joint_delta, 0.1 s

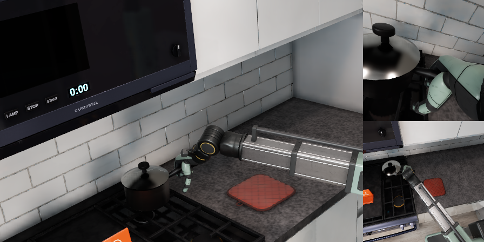R joints 65 98 135 127 -17 -58 51, 361 -733 101, 28 -12 -95, -29 -95 4, 11, tips 15 12 124, 20 38 70, 5 38 66, -9 37 60. Torso joints 607. Camera 1273 439 971, -58 -71 -40, -74 66 -11

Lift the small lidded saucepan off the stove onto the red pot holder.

R539509475475537502455501t500500500i500500496m500503496r499504498
